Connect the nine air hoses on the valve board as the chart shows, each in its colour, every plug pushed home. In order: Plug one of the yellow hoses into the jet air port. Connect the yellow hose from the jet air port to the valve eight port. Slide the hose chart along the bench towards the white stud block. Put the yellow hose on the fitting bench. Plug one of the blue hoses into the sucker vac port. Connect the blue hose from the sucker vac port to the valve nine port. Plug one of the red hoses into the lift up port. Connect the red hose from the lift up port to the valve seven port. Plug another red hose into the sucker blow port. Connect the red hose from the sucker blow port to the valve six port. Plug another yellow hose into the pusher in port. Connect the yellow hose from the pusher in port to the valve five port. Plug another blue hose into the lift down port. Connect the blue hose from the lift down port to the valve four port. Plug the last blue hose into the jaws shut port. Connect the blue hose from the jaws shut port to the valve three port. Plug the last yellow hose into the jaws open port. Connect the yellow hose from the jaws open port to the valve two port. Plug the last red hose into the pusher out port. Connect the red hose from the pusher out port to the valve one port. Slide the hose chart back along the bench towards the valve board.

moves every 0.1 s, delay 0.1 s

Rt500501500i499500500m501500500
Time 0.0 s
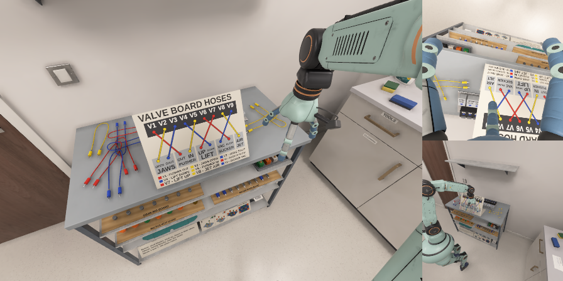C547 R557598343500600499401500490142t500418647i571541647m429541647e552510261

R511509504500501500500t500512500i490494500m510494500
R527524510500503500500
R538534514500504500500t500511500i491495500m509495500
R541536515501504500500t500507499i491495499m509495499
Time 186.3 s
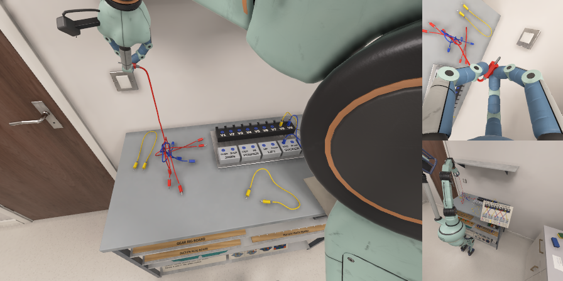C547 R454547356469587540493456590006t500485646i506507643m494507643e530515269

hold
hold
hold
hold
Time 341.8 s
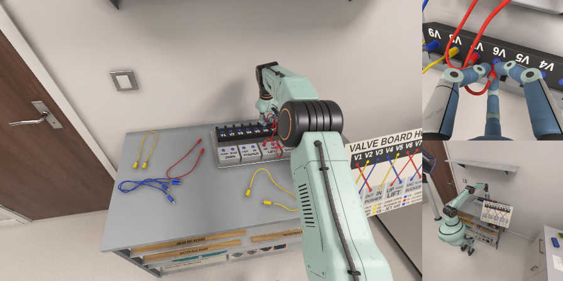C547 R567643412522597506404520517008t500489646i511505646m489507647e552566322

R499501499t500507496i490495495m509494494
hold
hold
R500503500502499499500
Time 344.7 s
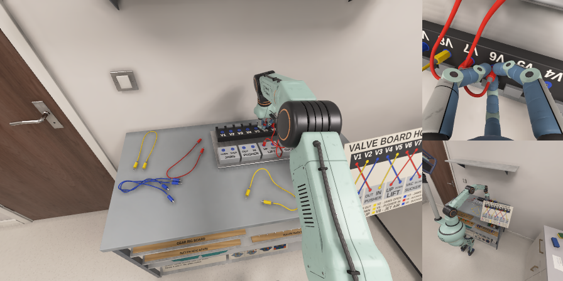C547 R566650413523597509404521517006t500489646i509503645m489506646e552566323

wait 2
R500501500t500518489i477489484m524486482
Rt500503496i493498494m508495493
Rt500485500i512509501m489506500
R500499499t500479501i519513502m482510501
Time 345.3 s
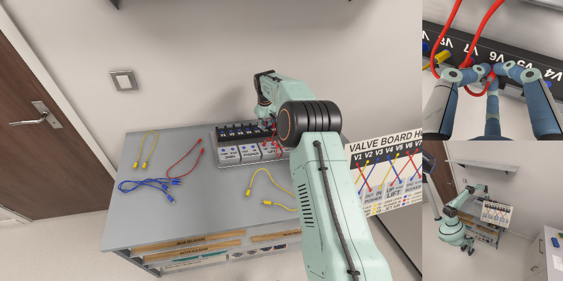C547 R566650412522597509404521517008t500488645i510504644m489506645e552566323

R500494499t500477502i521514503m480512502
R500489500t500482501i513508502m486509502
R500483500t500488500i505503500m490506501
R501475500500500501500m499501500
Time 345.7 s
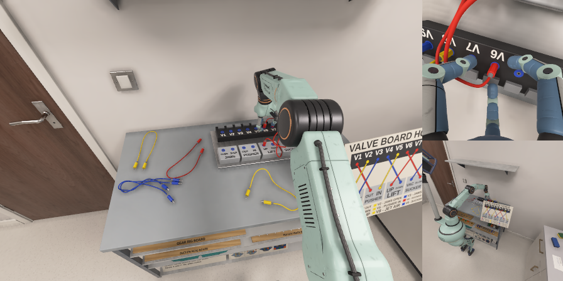C547 R566647412523597509404521517053t500464647i529517647m470517647e552565322

R501465498498500504500t500497500m501499500
R501459495496501508500t500500501m503498500
R501456494496500510500t500505500
R501458494496499510500t500507500
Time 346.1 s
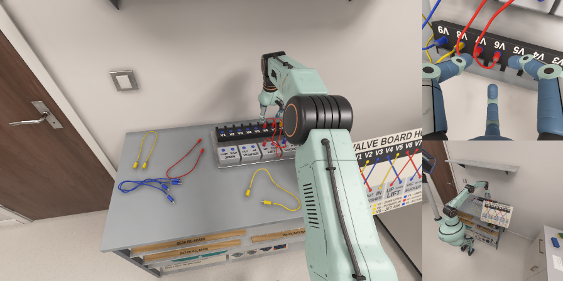C547 R566631411515599506402514517056t500460647i529517646m471517647e554561321

R500474496498499507500
hold
R500500500
Rt500501500
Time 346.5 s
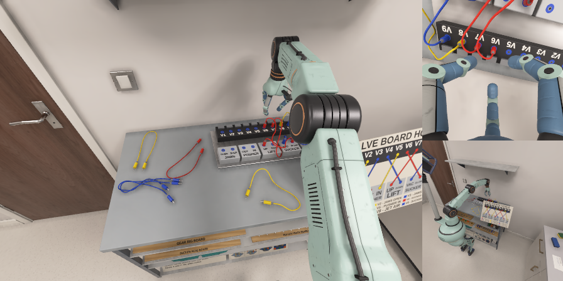C547 R566622409507600504401506516051t500466647i529517646m472516647e557560320

R499501497t500506500i495497500m505497500
R494504484499501500500t500502500i498499500m502499500
R488507469500502500500t500507498i491495498m509495497
R484508459500503501500t500505500i496498500m505497500
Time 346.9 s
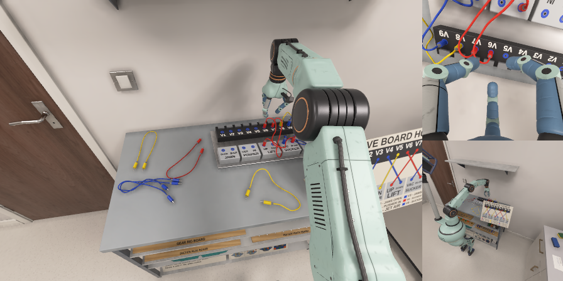C547 R564623405507600503402506517044t500470647i526515646m474515647e556556318

R482509454500504501500t500504500
R482511452499505501500t500503501i498499501m502499501
R481511450499505502500t500504500i497498500m502499500
R481511451499505502500t500501500i499499500
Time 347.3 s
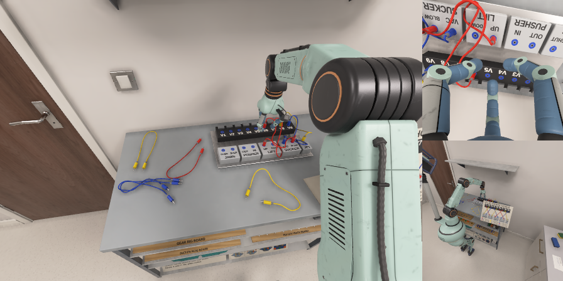C547 R557628385506600503403505523034t500475646i522513646m479512647e552535303

R481511451499505502500t500507497i491495496m510494496
R481512451499504502500t500501500i498499500m501499500
R482511451499504501500t500505499i494496498m506497498
R482513452499505501500t500509497i489494495m510494495
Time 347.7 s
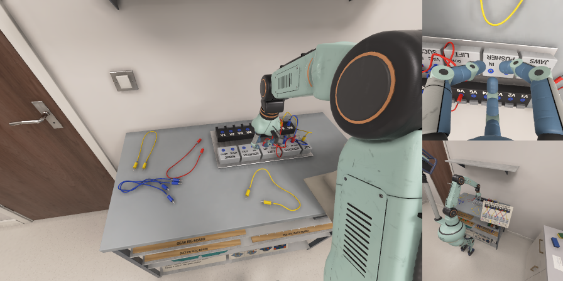C547 R548632364503600503404502530023t500479645i517510645m484509645e550524290

R482516453498505502500t500499501i502501501m497502501
R482521455498505502500t500496502
R483527458499505502500
R485533462499505501500i504502502
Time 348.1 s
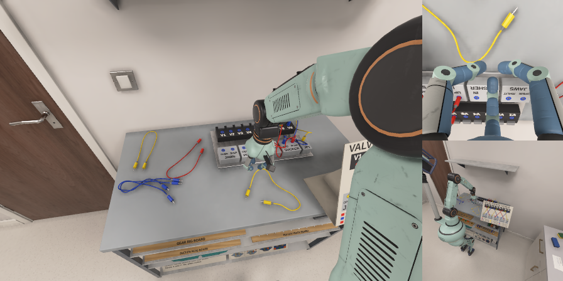C547 R540640344502600502407501537023t500480646i517510645m484509645e547518280

R487538466499505501500
R491531476499504501500
R496515488499502501500
hold
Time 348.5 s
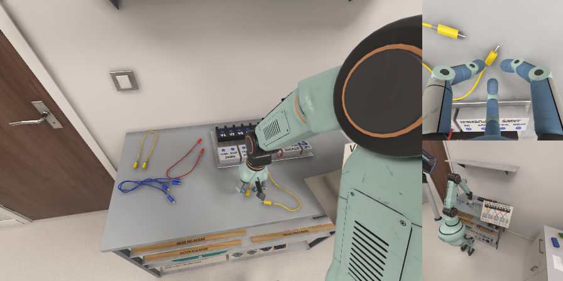C547 R536654331501600501410501543028t500478647i519511646m481511646e545519282

hold
R500500501
hold
hold
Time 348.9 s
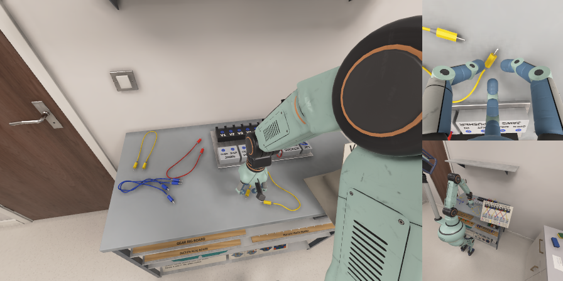C547 R535654331500600500410500543028t500478647i519511647m481511646e545519282

hold
R500501501
hold
R500500500
hold
R500501500t500501500i499500500
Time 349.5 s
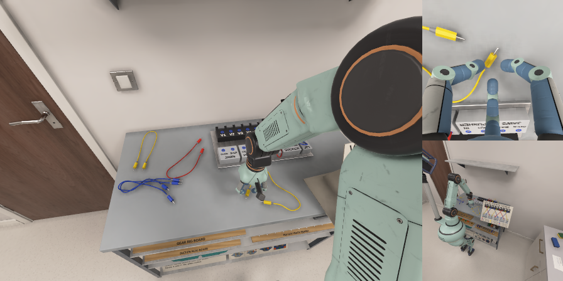C547 R535654331500600500410500543028t500478647i519511647m481511646e545519283

R500508500t500505498i495497498m504498498
R500515500500501500500t500501500i499500500m499500501
R500517500t500504498i495497498m505497498
R500516500t500498501i501501501m499500501
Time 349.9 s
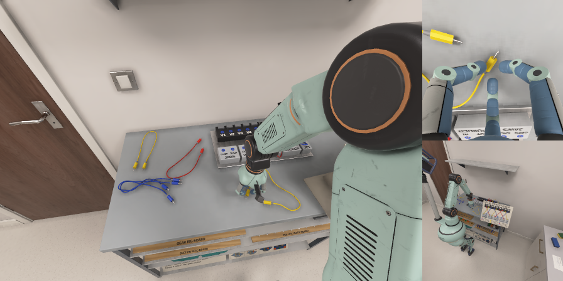C547 R535658331500600500410500544023t500481646i517510646m482510646e544521285

R500511500
R500506500
Ri502501501m499501501
hold
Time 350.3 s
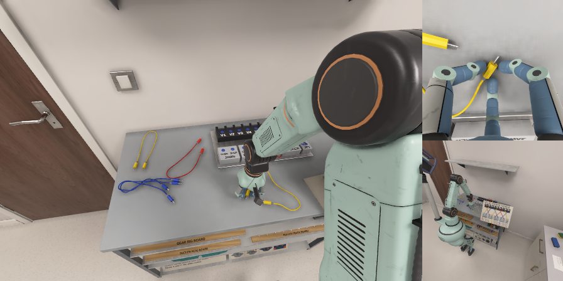C547 R535662331500600500410500544023t500481646i516510646m483510646e544523289

hold
Rt500503501i497498501m504498501
hold
Rt500504500m504498500
Rt500503500i496497500m505497500
Rt500504499i496497498m505497498
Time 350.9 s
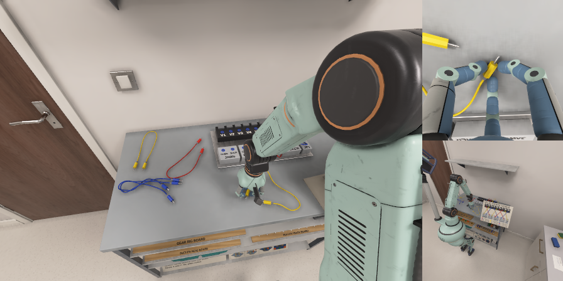C547 R535662331500600500410500544019t500482647i515509647m485509647e544523289

Rt500510495i488493493m512493493
Rt500516492i482490489m519489488
Rt500517491i483489489m519488487
Rm514489490
